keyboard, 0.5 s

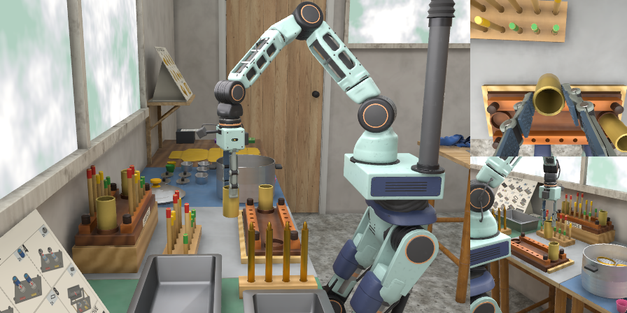R -14 385 1342, 0 100 0, -28 0 96, 47. Base. Camera 541, 0 21 98, 100 0 0

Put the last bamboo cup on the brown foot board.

> d84 r25 s86 x8
